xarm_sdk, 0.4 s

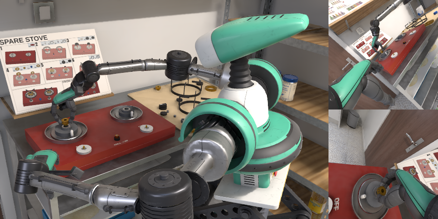R 677 103 121, 2 -6 -100, 91 42 -1, 22, tips 15 28 124, 23 64 125, 6 66 125, -10 43 56, -22 42 51. L 479 382 120, 23 -32 -92, -52 76 -39, 90, tips 15 6 125, 21 -99 126, 4 -99 125, -12 -100 122, -28 -99 104. Base. Camera -115 938 729, 38 -81 -44, -89 -44 5
right.set_servo_cartesian([677.4, 103.0, 121.2, -179.7, 3.7, 115.1])
right.set_gripper_position(191)
right.move_thumb(15.2, 28.2, 124.4)
right.move_index(23.5, 64.0, 124.8)
right.move_middle(5.9, 65.7, 125.4)
right.move_ring(-10.5, 43.0, 55.9)
right.move_little(-21.9, 41.8, 51.1)
left.set_servo_cartesian([478.6, 382.0, 120.4, -156.9, 0.4, -145.2])
left.set_gripper_position(796)
left.move_thumb(15.4, 5.8, 124.8)
left.move_index(21.0, -99.5, 125.7)
left.move_middle(4.1, -98.8, 125.2)
left.move_ring(-12.4, -99.9, 121.6)
left.move_little(-28.0, -99.3, 104.4)
base.move(0.0, 0.0, 0.0)

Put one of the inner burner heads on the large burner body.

right.set_servo_cartesian([677.9, 102.3, 118.2, -179.8, 3.2, 115.1])
right.set_gripper_position(58)
right.move_thumb(16.9, 45.3, 119.4)
right.move_index(22.3, 55.9, 122.4)
right.move_middle(5.9, 58.4, 123.0)
right.move_ring(-10.2, 42.6, 55.8)
right.move_little(-21.3, 41.4, 51.1)
left.set_servo_cartesian([478.5, 381.7, 120.6, -156.9, 0.4, -145.3])
left.move_thumb(15.4, 5.9, 124.9)
left.move_index(21.0, -99.6, 125.6)
left.move_middle(4.1, -99.0, 125.2)
left.move_ring(-12.4, -99.7, 121.6)
left.move_little(-28.1, -99.9, 104.7)
